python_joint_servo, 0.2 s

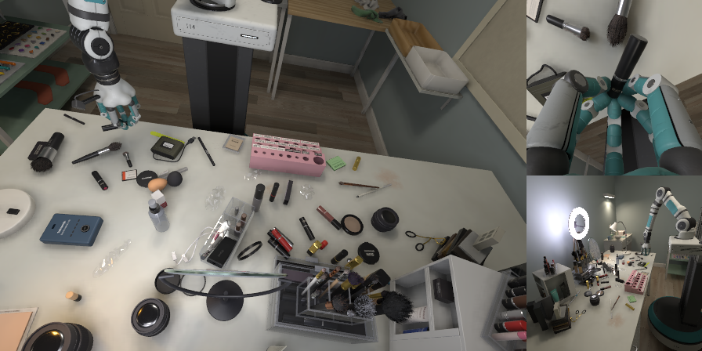R joints 35 37 126 4 18 140, 393 -223 81, 1 2 -100, -100 -3 -1, 12, tips 0 -19 146, 20 1 145, 7 10 143, -6 9 142, -11 -4 142. Torso joints 720. Base. Camera 973 160 661, -60 9 -80, -4 99 14
arm.servo_j([0.606, 0.641, 2.192, 0.071, 0.316, 2.438])
arm.gripper.move(0.012)
arm.move_thumb(0.000, -0.019, 0.146)
arm.move_index(0.020, 0.001, 0.145)
arm.move_middle(0.007, 0.010, 0.143)
arm.move_ring(-0.006, 0.009, 0.142)
arm.move_little(-0.011, -0.004, 0.142)
torso.move(0.720)
base.move(0.000, 0.000, 0.000)

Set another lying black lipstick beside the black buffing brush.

arm.servo_j([0.708, 0.719, 2.126, -0.004, 0.294, 2.410])
arm.gripper.move(0.000)
arm.move_thumb(0.000, -0.010, 0.142)
arm.move_index(0.008, -0.005, 0.140)
arm.move_middle(0.005, 0.008, 0.141)
arm.move_ring(-0.005, 0.006, 0.140)
arm.move_little(-0.009, -0.002, 0.141)
